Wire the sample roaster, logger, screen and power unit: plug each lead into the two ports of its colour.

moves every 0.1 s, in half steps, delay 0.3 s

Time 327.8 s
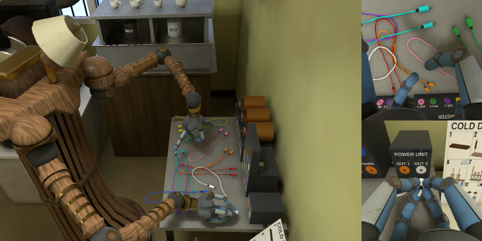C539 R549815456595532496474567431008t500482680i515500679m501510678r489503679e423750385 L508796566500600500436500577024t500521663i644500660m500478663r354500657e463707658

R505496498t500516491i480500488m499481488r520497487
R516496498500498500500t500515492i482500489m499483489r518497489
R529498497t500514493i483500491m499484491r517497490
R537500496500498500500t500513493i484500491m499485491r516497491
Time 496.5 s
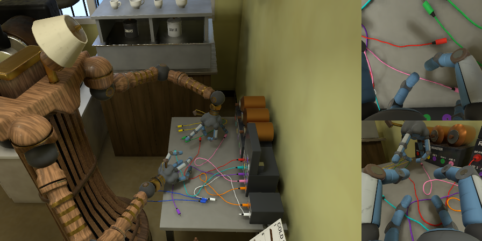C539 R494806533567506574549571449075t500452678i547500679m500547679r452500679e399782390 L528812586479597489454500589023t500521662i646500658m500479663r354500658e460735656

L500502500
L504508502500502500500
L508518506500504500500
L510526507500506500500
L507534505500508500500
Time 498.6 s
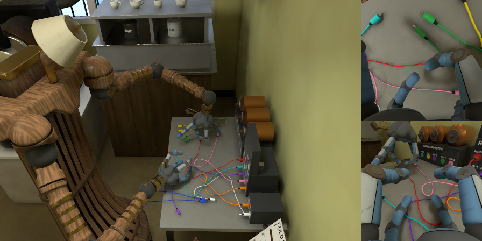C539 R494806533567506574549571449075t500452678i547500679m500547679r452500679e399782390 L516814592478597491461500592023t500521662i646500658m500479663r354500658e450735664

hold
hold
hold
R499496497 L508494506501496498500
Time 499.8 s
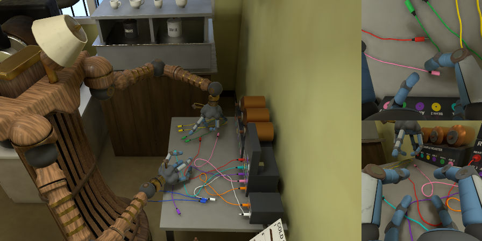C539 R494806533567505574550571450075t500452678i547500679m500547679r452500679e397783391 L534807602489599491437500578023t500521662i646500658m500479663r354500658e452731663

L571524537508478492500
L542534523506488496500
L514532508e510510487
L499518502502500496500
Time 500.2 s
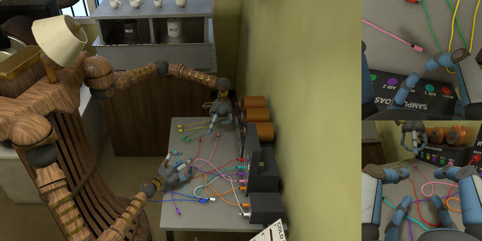C539 R494806533567505574550571450075t500452678i547500679m500547679r452500679e397783391 L553807613498600498417500556023t500521662i646500658m500479663r354500658e459728659

hold
hold
L497498497
hold
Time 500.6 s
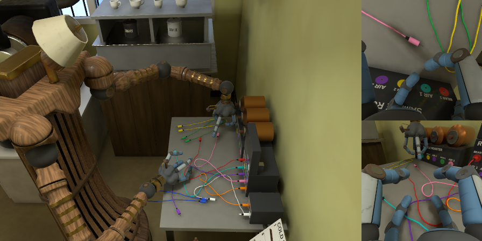C539 R494806533567505574550571450075t500452678i547500679m500547679r452500679e397783391 L557812616499600500415500553023t500521662i646500658m500479663r354500658e462730656

hold
hold
L497498497
hold
hold
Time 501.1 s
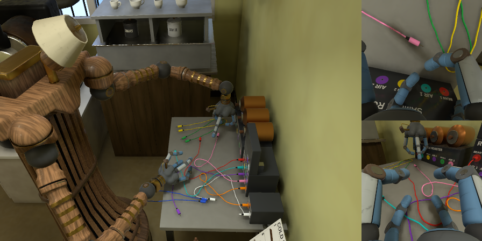C539 R494806533567505574550571450075t500452678i547500679m500547679r452500679e397783391 L557812615500600500415500553023t500521662i646500658m500479663r354500658e461730656

hold
L491502496500496500500
L481510494500488500500
L469524491501474498500
L462536488501462498500
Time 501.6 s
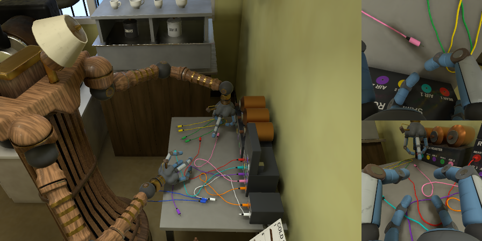C539 R494806533567505574550571450075t500452678i547500679m500547679r452500679e397783391 L557812615500600500415500553023t500521662i646500658m500479663r354500658e462730656

L466542488500466500500
L478542490500476500500e495524496
L488536493500488500500
L494526498
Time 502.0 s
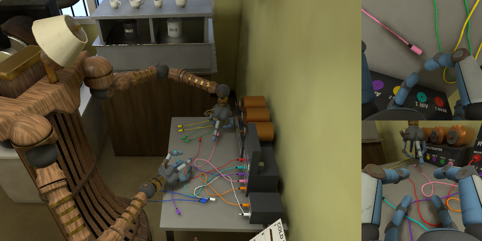C539 R494806533567505574550571450075t500452678i547500679m500547679r452500679e397783391 L552818613500600500407500537023t500521662i646500658m500479663r354500658e457735658

L498518499
L498512499
L496508498500500500500
L496504498
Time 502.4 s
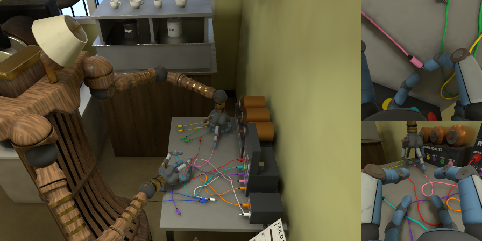C539 R494806533567505574550571450075t500452678i547500679m500547679r452500679e397783391 L549826612500600500403500526023t500521662i646500658m500479663r354500658e456739658

hold
hold
hold
hold
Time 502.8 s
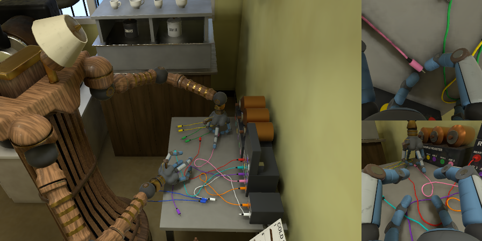C539 R494806533567505574550571450075t500452678i547500679m500547679r452500679e397783391 L549829612500600500403500526023t500521662i646500658m500479663r354500658e456741657

hold
L497496501
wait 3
L499500497t500495500m500505500
L497502497
Lm500505500
Lt500495500m500505500
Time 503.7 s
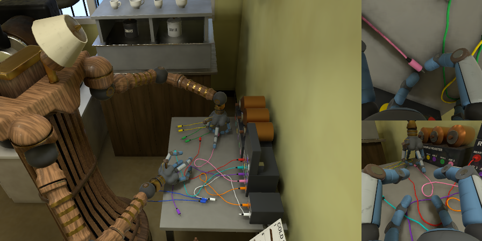C539 R494806533567505574550571450075t500452678i547500679m500547679r452500679e397783391 L549829613500600500403500526023t500521662i646500658m500479663r354500658e456741657

Lm500505500
Lt500495500m500505500
Lt500500499m500501499
L498498499t500491492i498500501m500515487r503500502
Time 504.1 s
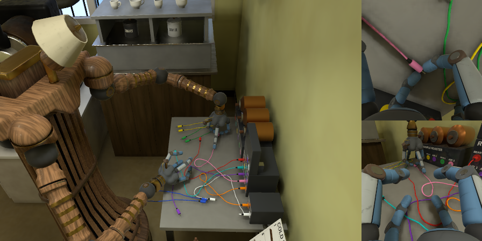C539 R494806533567505574550571450075t500452678i547500679m500547679r452500679e397783391 L549829612500600500403500526012t500516663i646500658m500484663r354500658e456741657

Lt500482484i495500504m500528473r506500505
Lt500476477i492500506m500534463r508500506
L498494499t500483485i492500506m500526474r508500506
L496488498t500486489i492500506m500522480r508500506
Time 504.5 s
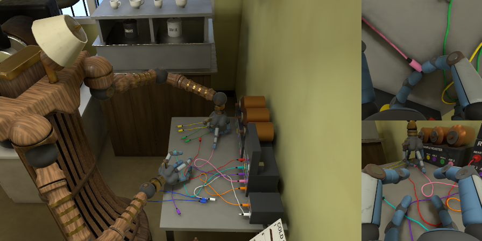C539 R494806533567505574550571450075t500452678i547500679m500547679r452500679e397783391 L549829612500600500403500526006t500513662i645500659m500487663r355500658e456741657

L496480498t500490492i492500506m500518485r508500505
L496472498t500492494i492500505m500514489r508500505
L495462496t500492494i492500505r508500505
L494450489i492500505r508500505e507474503
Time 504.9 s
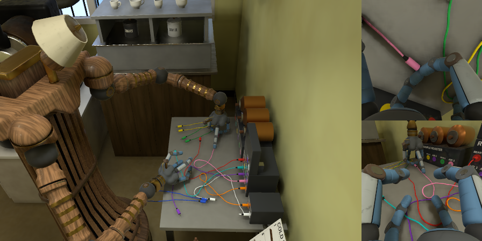C539 R494806533567505574550571450075t500452678i547500679m500547679r452500679e397783391 L549828612500600500403500526000t500508659i636500665m500492659r364500665e456741657

L485436474503506499500i492500505r508500505e508462506
L473426456505514498500i491500505m500515488r509500504
L461432433510522498500t500490492i493500504m500517486r508500504
L455442417512526497500t500488490i495500502m500520483
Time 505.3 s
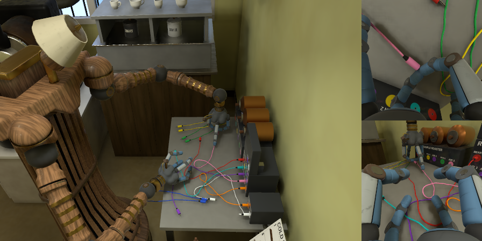C539 R494806533567505574550571450075t500452678i547500679m500547679r452500679e397783391 L548821611500600500403500526000t500508660i627500671m500492660r374500672e456737659

L451450411512530497500t500485487i497500501m500523478e529466484
L449452411511532494500t500485486m500524477e533464479
L449452411511532494500t500484486m500524476r499500499e534464478
L447456410511530494500t500484485i502500499m500525475r497500499e536472472
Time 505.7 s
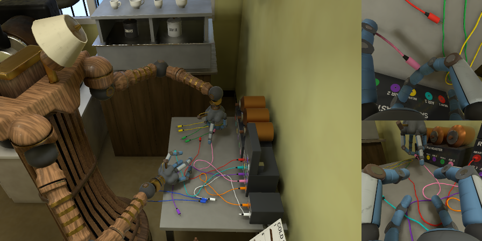C539 R494806533567505574550571450075t500452678i547500679m500547679r452500679e397783391 L541807598504600507408501540000t500508660i618500676m500492660r383500676e458729659

L449462412509524495500i503500498m500526474r496500498e538480466
L455474417505518498500t500483484i503500499m500526473r498500499e541486461
L469498445503510499500i501500500m500527472
L485518474500504500500t500483483
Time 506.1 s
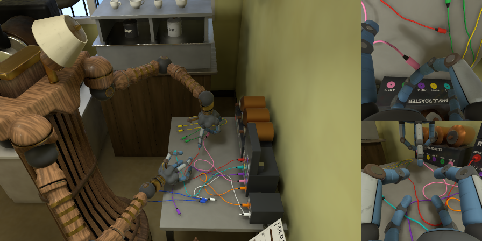C539 R494806533567505574550571450075t500452678i547500679m500547679r452500679e397783391 L531797579512598515420500561000t500508661i617500677m500492661r383500676e465721655

L492516492
L496504498t500485486i496500502m500524477r504500502
Lt500488489i494500503m500519482r508500504
Lt500492493i495500502m500515487r507500503
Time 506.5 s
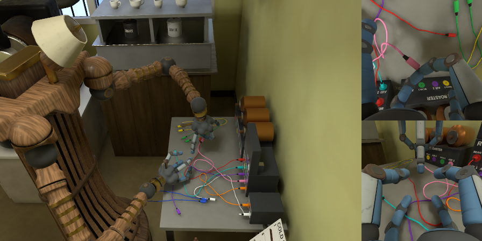C539 R494806533567505574550571450075t500452678i547500679m500547679r452500679e397783391 L525796567515598516426500567000t500508661i619500676m500492661r381500675e470721650

R498498499t500502501i496500500m500497500r503500500 Lr503500501
R504496506t500504501i494500500m500495500r506500500 Lr499500499
R510494513t500505500m500495500 Li501500499r497500499
R518492523t500506500i494500500m500495500r506500500
